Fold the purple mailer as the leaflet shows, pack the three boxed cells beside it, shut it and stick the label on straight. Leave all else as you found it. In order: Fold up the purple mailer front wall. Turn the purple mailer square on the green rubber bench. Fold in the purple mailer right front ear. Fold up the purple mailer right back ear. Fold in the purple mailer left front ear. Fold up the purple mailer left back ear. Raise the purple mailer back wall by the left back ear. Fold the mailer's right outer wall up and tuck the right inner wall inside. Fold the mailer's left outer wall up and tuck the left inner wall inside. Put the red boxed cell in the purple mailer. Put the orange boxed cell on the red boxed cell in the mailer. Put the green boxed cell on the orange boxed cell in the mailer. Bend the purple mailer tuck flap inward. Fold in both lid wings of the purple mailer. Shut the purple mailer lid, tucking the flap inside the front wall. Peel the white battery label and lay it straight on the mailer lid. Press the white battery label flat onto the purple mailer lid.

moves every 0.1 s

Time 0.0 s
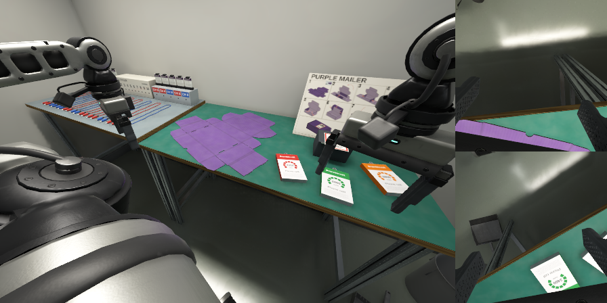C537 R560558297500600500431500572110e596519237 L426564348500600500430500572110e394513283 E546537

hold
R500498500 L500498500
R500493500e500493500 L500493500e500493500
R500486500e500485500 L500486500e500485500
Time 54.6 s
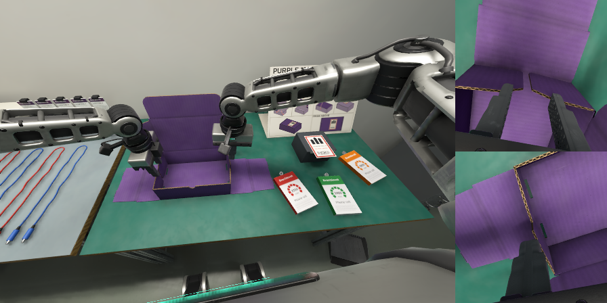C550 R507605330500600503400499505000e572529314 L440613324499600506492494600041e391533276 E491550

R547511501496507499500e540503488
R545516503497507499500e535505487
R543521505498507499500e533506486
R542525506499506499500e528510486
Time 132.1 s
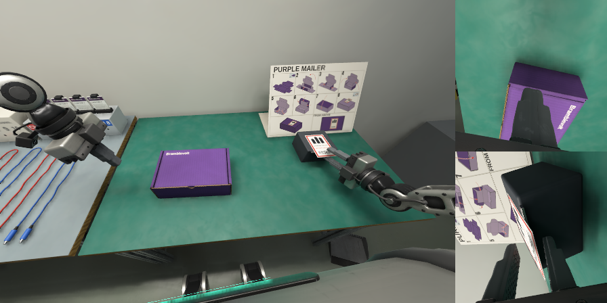C550 R593611340465526590503596473028e628535256 L425588312526597501495500600000e376518250 E491550

R500500499500500500497
hold
R500500500500500500497
hold
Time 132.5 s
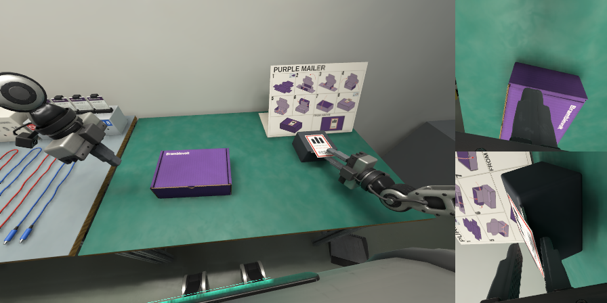C550 R593611339465526590503596473022e628535256 L425588312526597501495500600000e376518250 E491550

R500500500500500500497
hold
R500500500500500500497
hold
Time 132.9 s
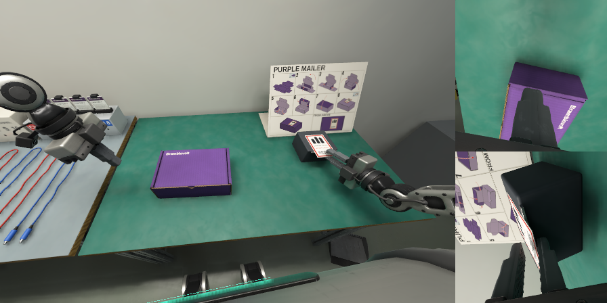C550 R593611339465526590503596473016e628535256 L425588312526597501495500600000e376518250 E491550

R500500500500500500497
hold
R500500500500500500497
hold
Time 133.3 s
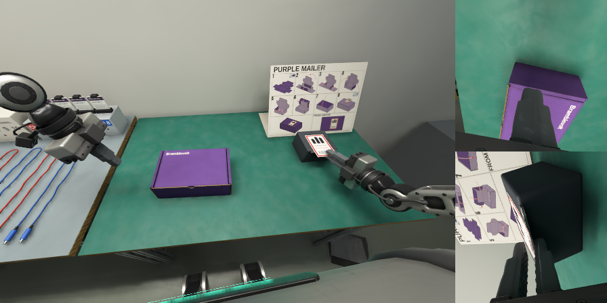C550 R593611339465526590503596473010e628535256 L425588312526597501495500600000e376518250 E491550

R500500500500500500497
hold
R500500500500500500497
hold
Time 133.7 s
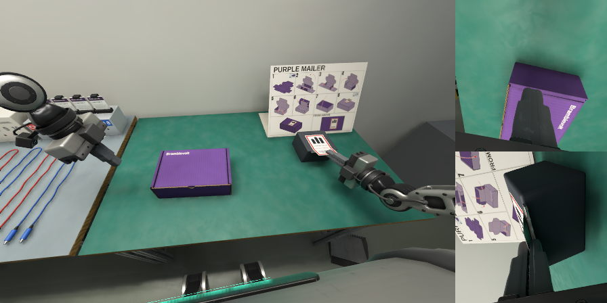C550 R593610340465525590503596474000e628535256 L425588312526597502495500600000e376518250 E491550

hold
hold
R500497499
R500491498
